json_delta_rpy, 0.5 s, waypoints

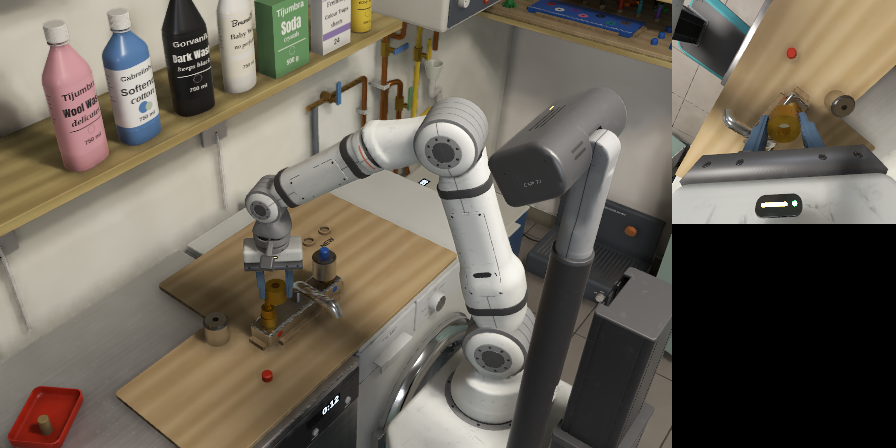R 477 143 164, 0 0 -100, 73 69 0, 41. Base. Camera -306 886 1147, 51 -61 -61, -77 -64 0

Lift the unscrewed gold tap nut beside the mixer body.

{"arm": {"position": {"x": -46.4, "y": 7.6, "z": -51.1}, "rotation": {"roll": -0.6, "pitch": -0.2, "yaw": -65.0}, "grip": 0.29}, "base": {"forward": 0.1, "left": 0.0, "turn_left": 0.0}}
